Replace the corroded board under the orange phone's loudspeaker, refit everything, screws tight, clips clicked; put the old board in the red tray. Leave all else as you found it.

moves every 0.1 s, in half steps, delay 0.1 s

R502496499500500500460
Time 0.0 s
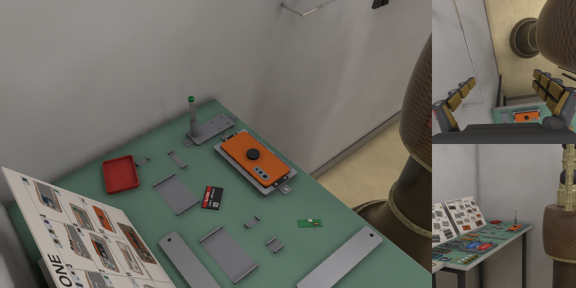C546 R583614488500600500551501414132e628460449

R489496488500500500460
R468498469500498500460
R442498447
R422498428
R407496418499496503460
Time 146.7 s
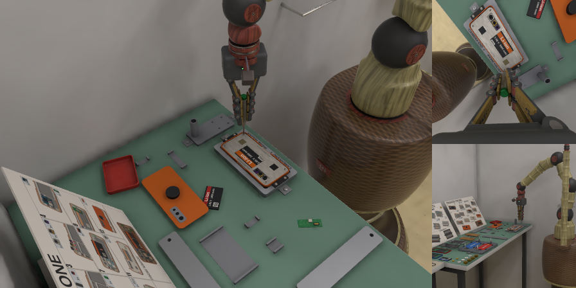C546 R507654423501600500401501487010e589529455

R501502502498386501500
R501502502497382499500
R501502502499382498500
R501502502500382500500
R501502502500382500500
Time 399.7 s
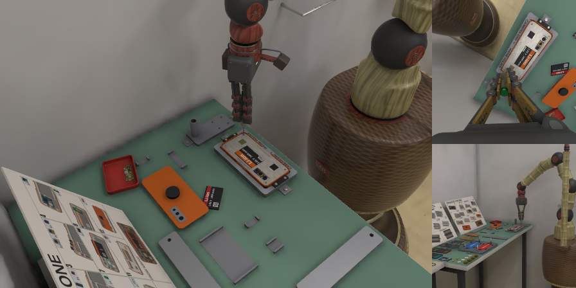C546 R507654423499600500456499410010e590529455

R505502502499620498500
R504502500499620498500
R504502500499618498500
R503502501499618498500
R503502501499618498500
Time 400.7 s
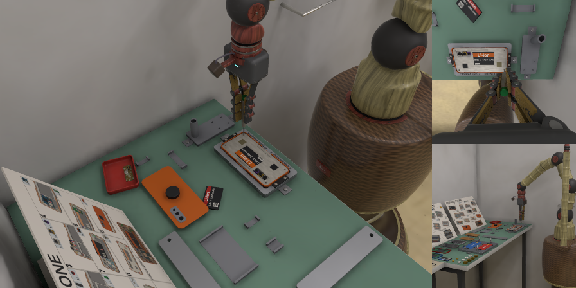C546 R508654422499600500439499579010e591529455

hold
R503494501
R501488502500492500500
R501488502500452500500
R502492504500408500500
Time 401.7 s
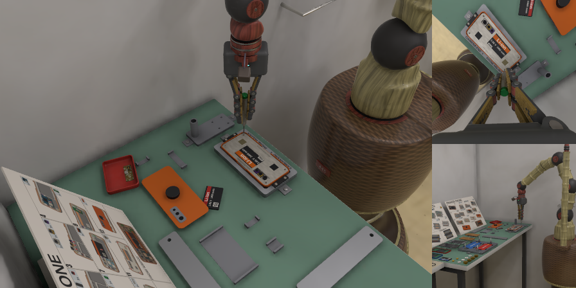C546 R508652422499600499400499494010e591529456

R499496503500384500500
R499498503500384500500
R501498502500382500500
R501496502500382500500
R499496503498384501500
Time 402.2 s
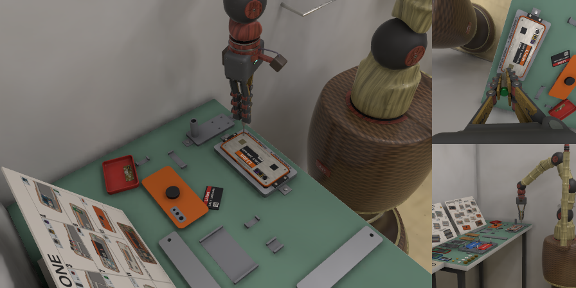C546 R507652423500600499458500409010e591529455

R499496503498384501500
R501498502500384500500
R500498500501384502500
R500498500501384502500
R500496500500382500500
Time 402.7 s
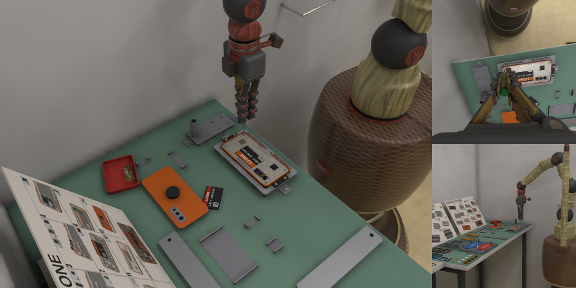C546 R507652423500600500561500420010e590529455

R500496500500382500500
R500496500498384501500
R503498501498384501500
R503498501500384500500
R503498501500392500500
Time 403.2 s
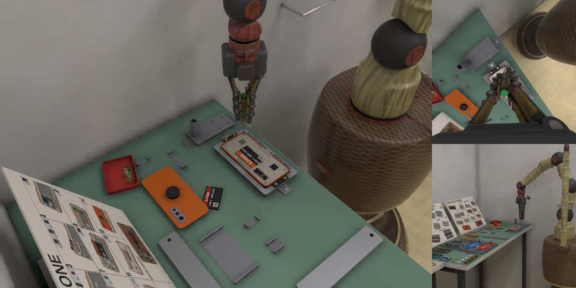C546 R507652422499600500599501516010e591529455

R503504501500432500500
R504512503500482500500
R502508504500540500500
R502504504500584500500
R500504504500604500500
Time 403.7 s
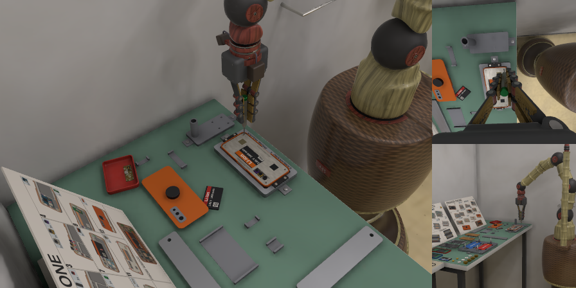C546 R507654422500600500585500553010e590529455

R500504504500608500500
R502504504500610500500
R502504504500610500500
R502504504500610500500
R503504505500610500500
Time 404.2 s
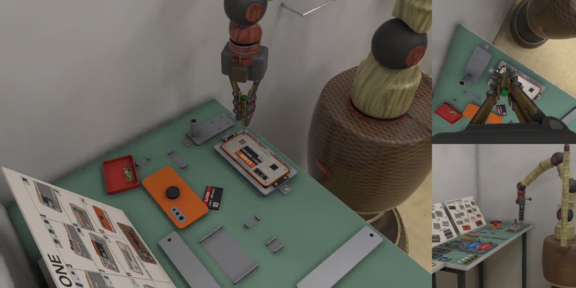C546 R507654422499600500591500459010e590529455

R503504505500610500500
R503504505501608497500
R505504504501598497500
R504506503500586500500
R504506503500582500500
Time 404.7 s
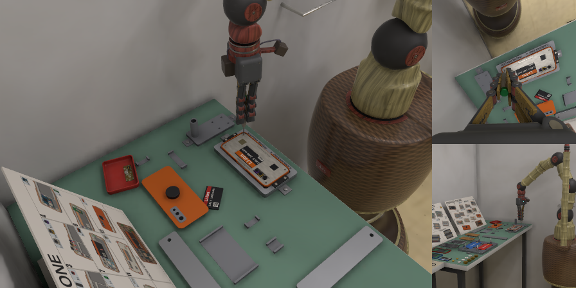C546 R507654423500600499518500402010e590529455

R504506503500580500500
R504504503499580498500
R504504503499580498500
R504504503500582500500
R505504502500576500500
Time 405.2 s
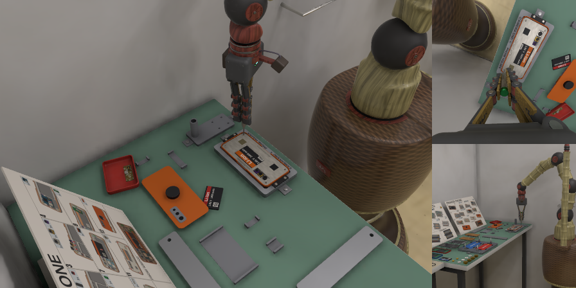C546 R507654423500600499447499415010e590529455

R504504503500548500500
hold
hold
R504504503500502500500
hold
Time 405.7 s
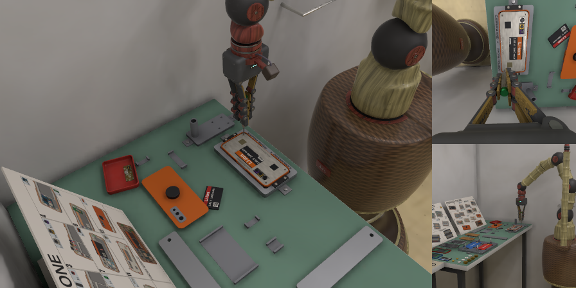C546 R508654423499600499421499439010e591529455

hold
R501496502499496498500
R501490502501490497500
R501480502
R497476499500490500500
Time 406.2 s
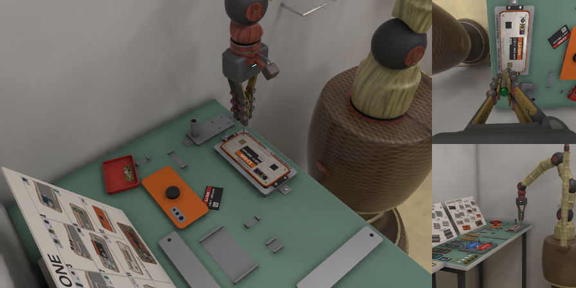C546 R507654423500600499423499437010e590529455

R478482484498462501500
R455492467500432500500
R443496460500416500500
R446496463498420501500
R470494477498450501500
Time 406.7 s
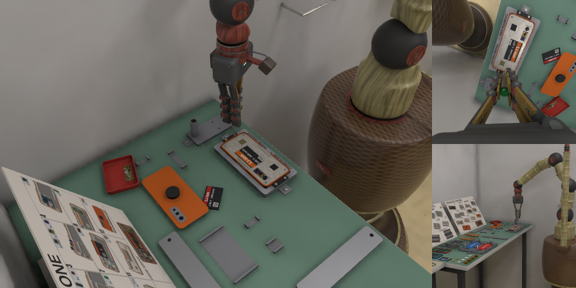C546 R499651417500600500457500410010e583530452

R493496495499482503500
R504496503
hold
hold
hold
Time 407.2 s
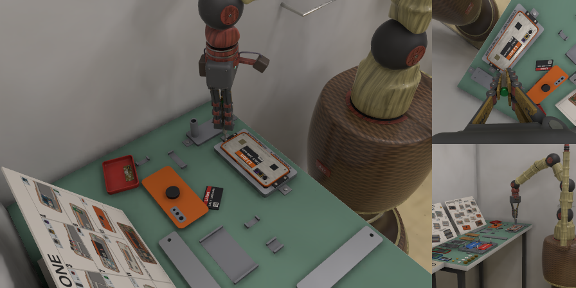C546 R496650414499600499478499402010e580531451

hold
R501512502
R502524504
R504522503
R503508501500502500500
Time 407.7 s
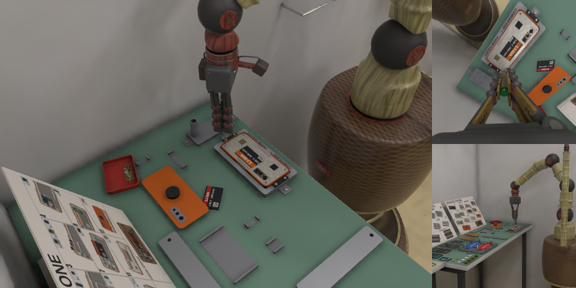C546 R495653414500600499478499403010e579532450

R504506503500520500500
R504504503499540498500
R504504503499550498500
R503504501501552497500
R504504503502552499500
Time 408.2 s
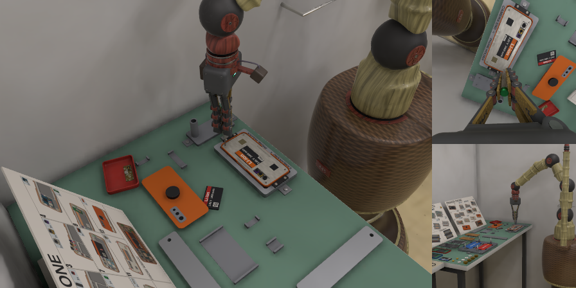C546 R495654414499600499455499411010e579532450

R504504503500550500500
R504504503500532500500
hold
hold
R501496502499496498500
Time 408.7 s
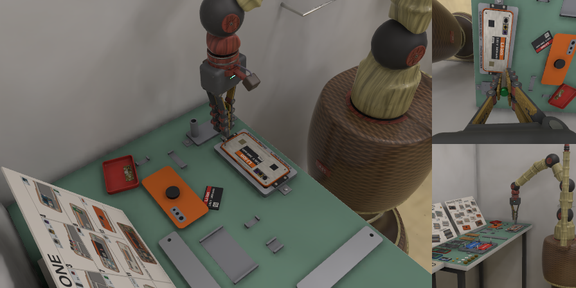C546 R496654413499600499429499430010e579532450

R501486502499488498500
R499464503500474500500
R496442505500458500500
R484436513500436500500
R471442522500416500500
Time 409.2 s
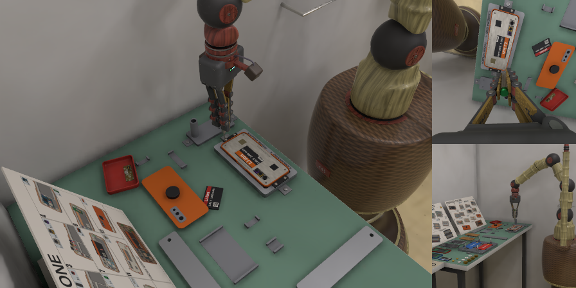C546 R495648414500600499444499417010e581531451

R454458533500408500500
R445478541500406500500
R441494542500408500500
R445504541501412502500
R458514531502426504500
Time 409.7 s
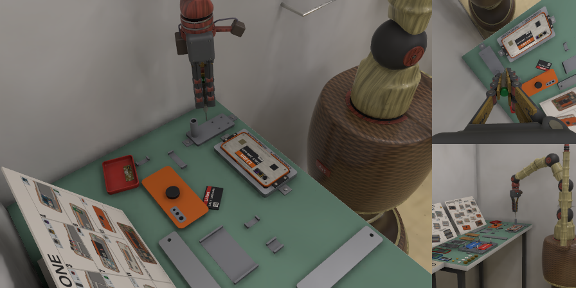C546 R483639422501600499522499402010e575531452

R474518520499444503500
R489512510501468502500
R497502504501488502500
hold
hold
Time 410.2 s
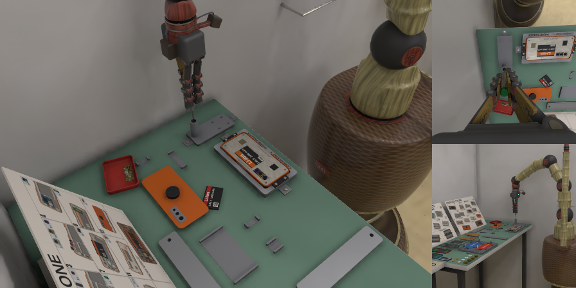C546 R476643427500600500561500421010e569533452

hold
hold
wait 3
R504496498
hold
hold
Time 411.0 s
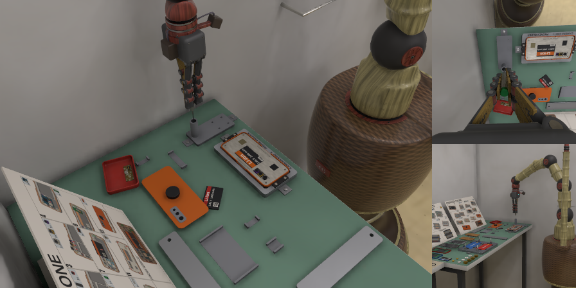C546 R476643427500600500561500421010e570533452

hold
R503504501
R502512499
R500524500502500499500
R500534500
R502536499503500496500
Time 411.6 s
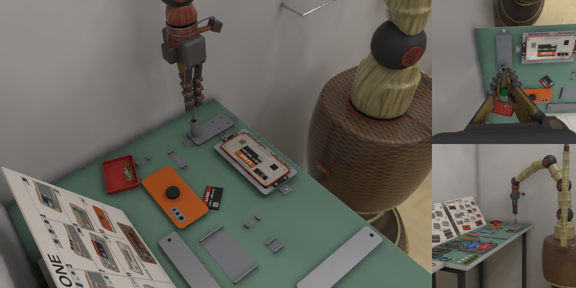C546 R476646426500600500561500421010e568534451

R502530499503500496500
R500522500503500496500
R503518501
R505512502
R506508503500500500500
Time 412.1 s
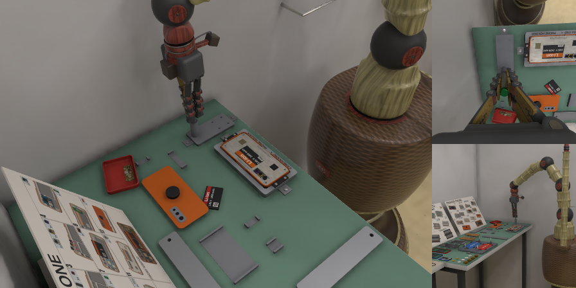C546 R476654426504600503561500421010e563537449

R505502502
R504502500
R504502498
R501502497
R500500496
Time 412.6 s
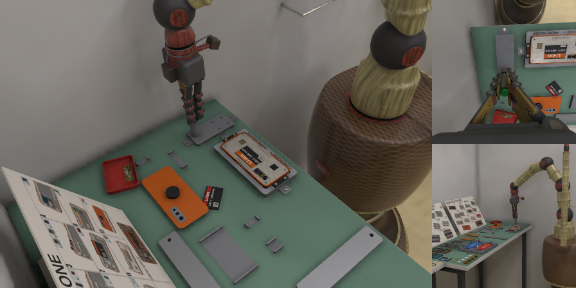C546 R476656426503600503561500421010e563537449

R498498496
R501500497497500504500
R502502499494500506500
R504500498493500508500
R504500498
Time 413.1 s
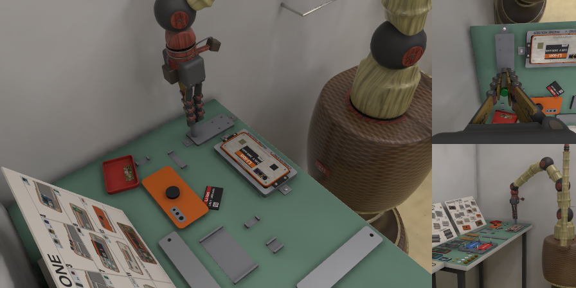C546 R476657427502600502561500421010e563537450

hold
hold
R502498499500500500500
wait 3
R502498499498500501534
hold
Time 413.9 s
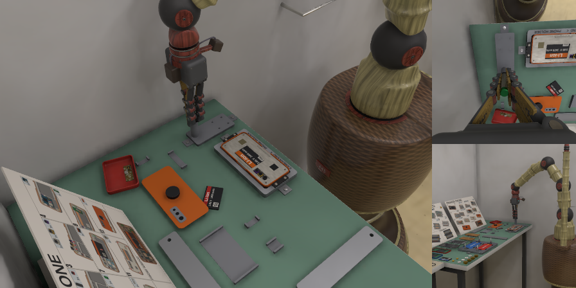C546 R476657427500600501561501421010e564536450

hold
hold
hold
hold
hold
